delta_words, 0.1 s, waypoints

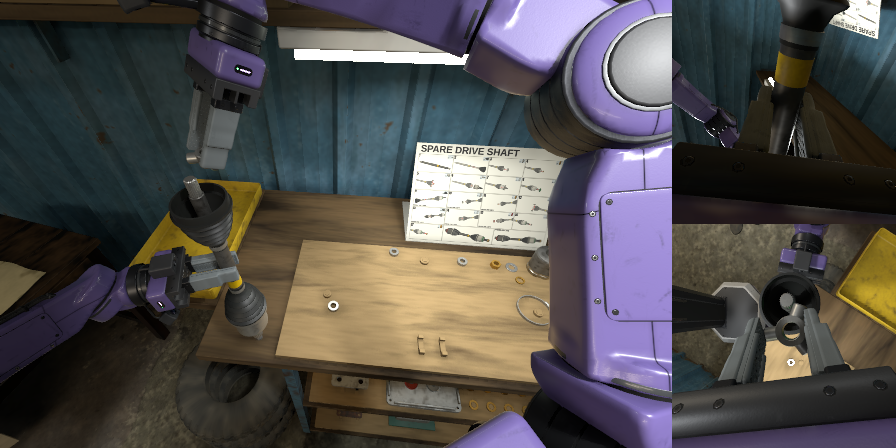R -161 198 330, -38 89 -27, -59 -1 81, 39. L -185 423 319, 97 -1 25, -25 -1 97, 25. Base. Head -23 45. Camera 713, 0 71 71, 100 0 0

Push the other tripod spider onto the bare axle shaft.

R left 9 down 4 near 6 tipaway 0 close 9 L right 1 down 1 tipaway 0 close 10 B500500500 E505500
